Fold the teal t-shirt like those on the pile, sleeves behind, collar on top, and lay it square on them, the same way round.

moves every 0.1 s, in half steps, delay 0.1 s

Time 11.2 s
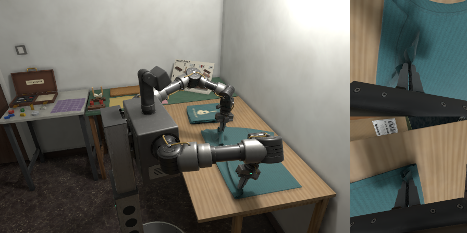C528 R578751511467594493408466480004e588655464 L572741634489599498597511521005e524649640

R520514504498500506500 L531540504499500502500
R516514503498500506500 L522538505
R512512503498500506500 L517536505499500502500
R510512502500500506500 L512534503
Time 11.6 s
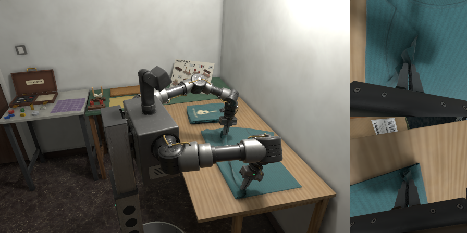C528 R582754512463592492410462481004e588657468 L578749635488599497597513521005e529657633

R510512502500500506500 L510532502
R510512502 L506530500502500501500
R508508501498498504500 L502526501
R504504500 L500516500
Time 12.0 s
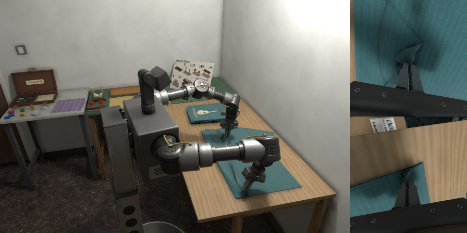C528 R584757512459591492411459481004e588659471 L579756636487599497597514521005e532662629

hold
hold
hold
hold
R504498502500500500512 L504500502500500500511
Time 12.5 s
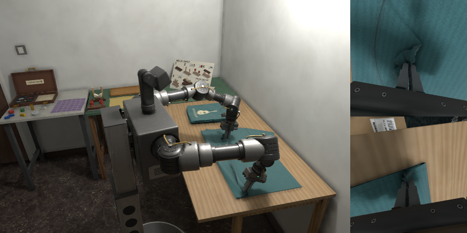C528 R584757512459591491411458481004e588660472 L579757636487599497597513521005e532663629

R508498501500500500526 L508500501499500502526
R512496503 L513500501
R516496503500500500523 L516500503500500500528
R520496504 L519502506
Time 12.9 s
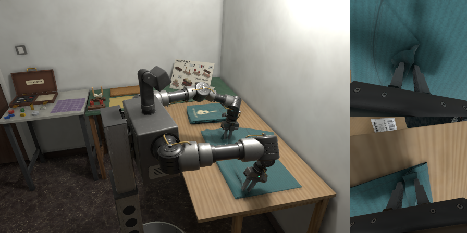C528 R586757513459591491411458481030e588659473 L581757636486599497597514521029e533664626

R519496506 L520500504
R514496504 L514500502
hold
L500500500
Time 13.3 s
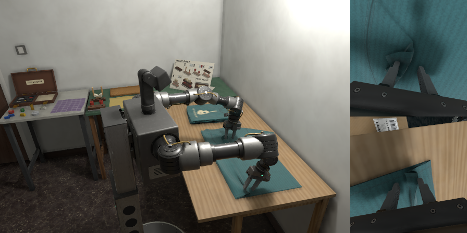C528 R589756513459591491411458481042e587659476 L585757637486599497597514521042e536668620

hold
hold
R506502502503500488500 L504504502502500490500
R512504503505500478500 L512504503505500478500
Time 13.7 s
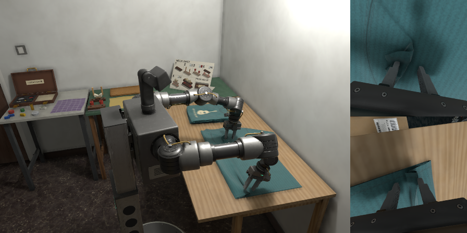C528 R589756513459591491411458481042e588659475 L585758637487599497597513521042e535667622

R516504503505500472500 L522498505506500470500
R516502504506502470500 L528496505506500470500
R518504503506502470500 L533496505506500470500
R522504505508500471500e500484480 L534496506506500470500
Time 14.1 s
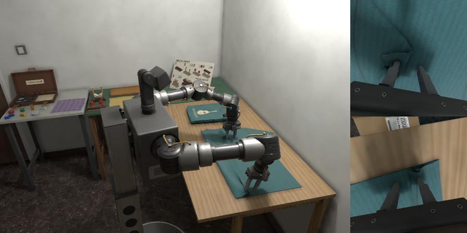C528 R593757514478597495405478480042e588657468 L589758638506600502598494521042e527663636

R524502504507500473500e499484487 L536494507505500472500
R522500505506500474500e499492487 L534496508505500474500
R522502505505500478500 L534498508503500477500
R524500504504500480500 L536496507502500479500
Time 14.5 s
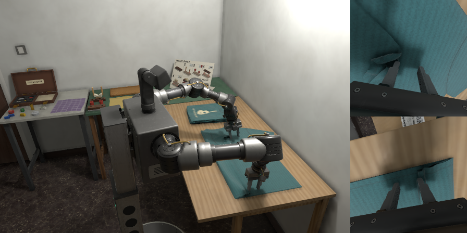C528 R597757515496600500402496479042e588655465 L596757639525597506595475520042e523663642

R526498505503500484500 L536494507503500482500
R524498504503500488500 L532496507503500484500
R524494506 L530492506504500486500
R524486506 L527484507503500488500
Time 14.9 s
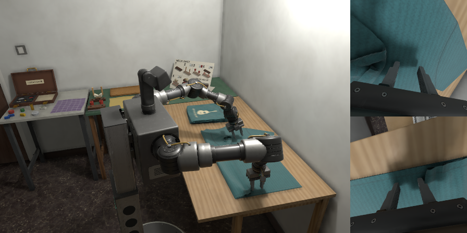C528 R602757516506600502402506479042e588655464 L602756641535593507591464520042e523664643

R522474505499500502500 L523472503501500492500
R518464503498500504500 L514460502500500494500
R514456504498500506500 L506448500
R512450503499500508500 L502440501
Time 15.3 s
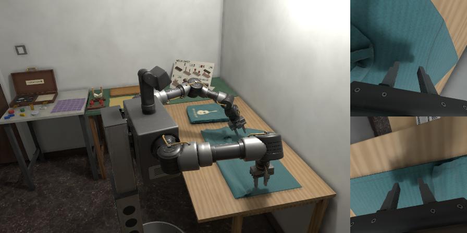C528 R606753517505600501402506479042e588652465 L607751642541591509589458519042e522663643

R506444502499500508500 L496438500
R503446499498500506500 L492444499
R500464500 L492464499
hold
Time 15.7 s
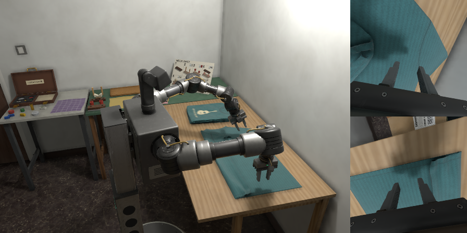C528 R608741517501600500402501479042e587645466 L606738641542590509588457519042e520654646

hold
hold
L501500498
hold
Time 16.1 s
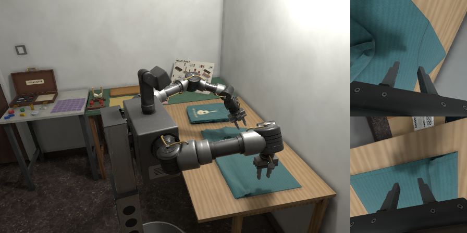C528 R608740518500600500402500479042e587644466 L606737642541591509589458519042e520654646

hold
L498498499
hold
L500498500
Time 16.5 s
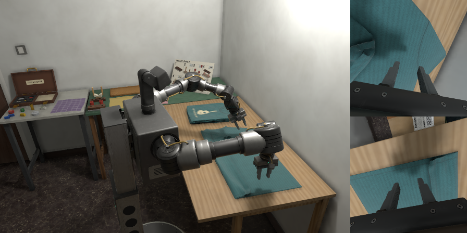C528 R608740518500600500402500479042e587644466 L606737641541591509589458519042e520654646

hold
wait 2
L487500495501506503500
R503498499500498500500 L472500488503514503500
R504498500500496500500 L461500486504518506500
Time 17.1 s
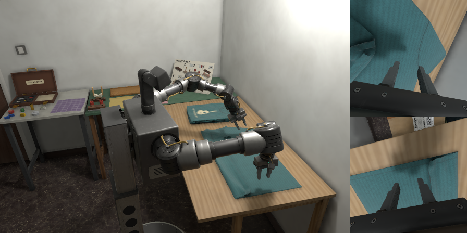C528 R608740517500600500402500479042e587644466 L605737641541591508589459517042e519653647

R506498500500496500500 L457500484504520506503
R506498500500496500500 L453500482503520508500
R506498500500496500500 L448500480503524508500
R506498500500496500500 L441500480502526510500e473482523
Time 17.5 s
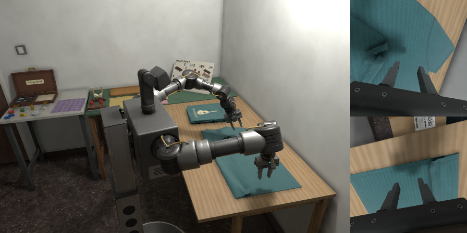C528 R609740518500600500403500476042e587644467 L596737637538592505593462503045e514651652

R506498500500496500500 L438500478502528510500e474476520
R508498501500494500500 L436500477504528510500e474482520
R509498499500494500500 L432500476504530510500e474484520
R509498499500494500500 L430500475504532510500e475484518
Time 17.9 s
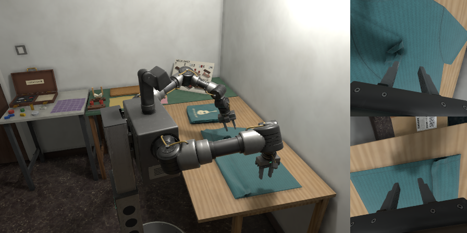C528 R611739518500600500404500473042e587644468 L583737633532595501593469483045e508647656

R509496499500494500500 L428500474504532510503e476482516
R508496501500494500500 L427500473506534511500
R510496502500494500500 L425498473506534511500
R508498501500494500500 L425500473503534512500
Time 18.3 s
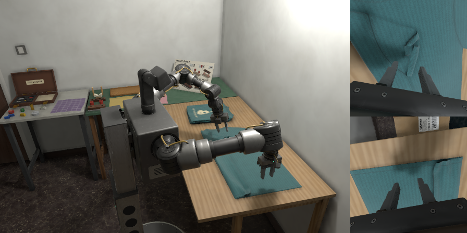C528 R612739518500600500405500469042e587644468 L570737628526596498590475464048e505644658

R511498500500494500500 L424500474503534512500
R510498502501494498500 L426500475505534513500
R508498501501494498500 L426502475506532511503e490484502
R509498499500494500500 L429500477504532510500e491484501
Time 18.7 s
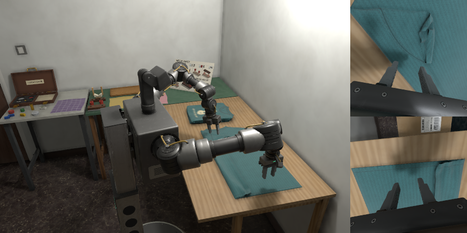C528 R615738518500600500407500464042e586643469 L553737622517599497578485440048e500641661

R509498499 L432500476504530510504
R508498501500496500500 L433500478504530510500
R508498501500494500500 L437500480504528510500
R507498499500494500500 L441500481504526510500
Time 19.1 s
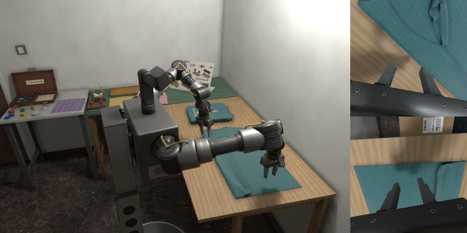C528 R616738518500600500408500462042e586643470 L541737618510599497566491426052e499639661

R506498500500496500500 L445500481505524509500
R506498500500496500500 L449500483503522508500
R506498500 L454500485501520507503e502490494
R504498500500498500500e498494504 L458500487501518507500
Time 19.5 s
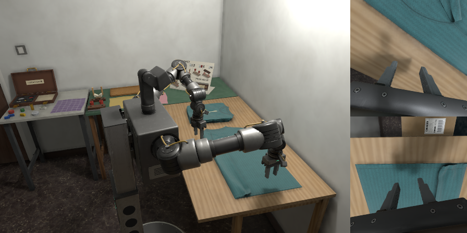C528 R618738518500600500409500458042e586643471 L528737613503600499551497414052e500638660

R502498501500496500500e498494504 L466498488502516505500
R503498499e498494504 L480498491503510503500
L493500497501504503500
hold
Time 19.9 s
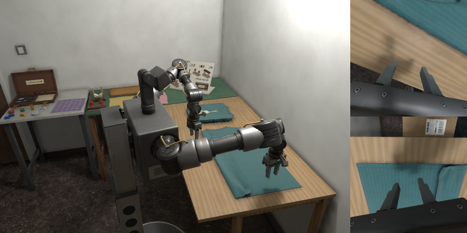C528 R619737518500600500410500457042e586642472 L522737611500600500543500410055e501637659

hold
hold
hold
hold
hold
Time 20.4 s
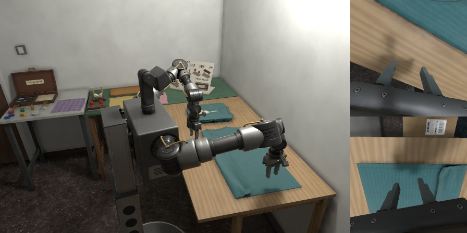C528 R619737518500600500410500457042e586642472 L523737611500600500543500410055e501637659

hold
L499500502
hold
hold
L500500500
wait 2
B500500502
B500500509
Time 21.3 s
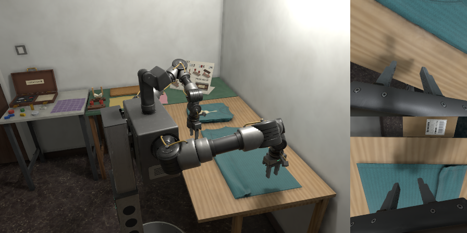C528 R619737518500600500410500457042e586642472 L522737612500600500543500410055e500637659

B500500520
R498500504 B500500531
B500500541
L497502503 B500500550
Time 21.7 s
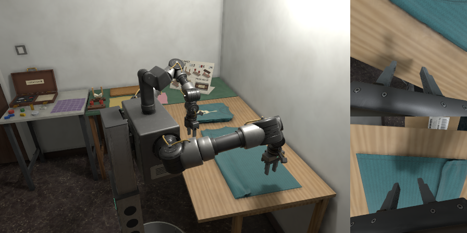C528 R618738527500600500412500452042e588642479 L517737615500600500548500412055e493637661

R499498502 B500500557
R499498502 B500500563
B500500569
R497500501 B500500574
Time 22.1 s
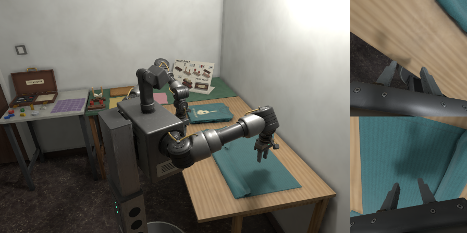C528 R613737560500600500424500435042e593642511 L496738626500600500564500423055e459637666

B500500577
B500500580
L498498499 B500500579
B500500577
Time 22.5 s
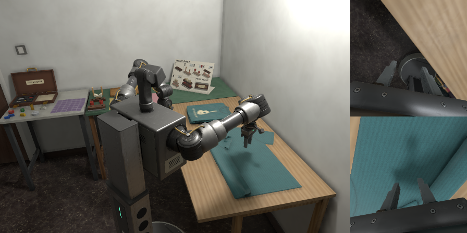C528 R598738596500600500441500419042e590642544 L469738633500600500581500441055e423637663

B500500573
B500500570
B500500564
B500500559
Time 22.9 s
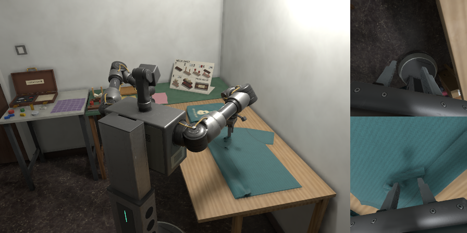C528 R577738626500600500460500408042e581642572 L444737633500600500592500460055e393637653

L500500500 B500500549
R503500499 B500500540
L503500499 B500500532
B500500522
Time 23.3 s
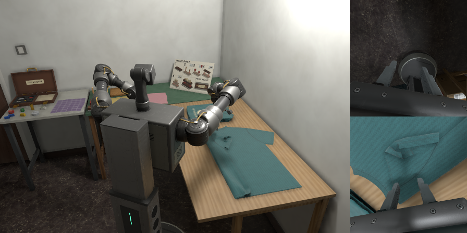C528 R560737642500600500474500403042e573642588 L427738630500600500596500473055e375637644

R501500498 B500500510
R503500497 L504498502 B505500502
L504498500 B518500499
B533500499
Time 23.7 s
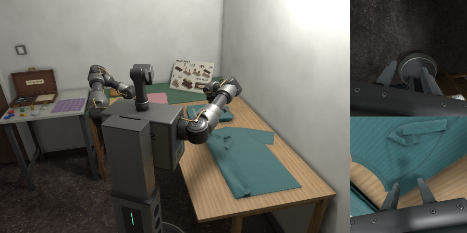C528 R557737645500600500477500403042e572642591 L424737630500600500597500476055e374637643

B544500500
B548500500
B544500500
B534500500
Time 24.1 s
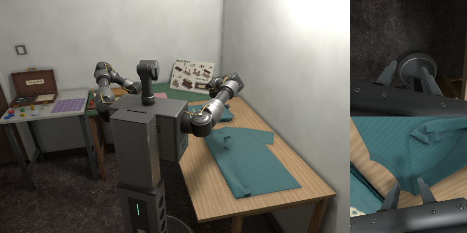C528 R563738662500600500477500403042e578642607 L430738647500600500597500476055e380637660

B517500500
B505500497
B501500490
B503500481
